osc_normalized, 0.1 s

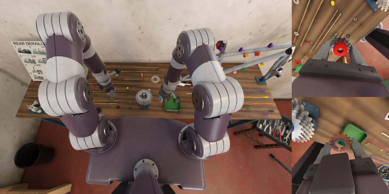R 354 -107 896, -1 0 -100, 61 -79 -1, 69. L 354 244 951, 0 0 -100, -84 -54 0, 61. Base. Camera 3 4 1667, 41 2 -91, 5 -100 0

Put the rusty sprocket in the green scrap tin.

[0.000, -0.087, -0.076, 0.009, 0.011, 0.042, -0.26, 0.000, 0.000, 0.000, 0.000, 0.000, 0.000, -0.09, 0.000, 0.000, 0.000]
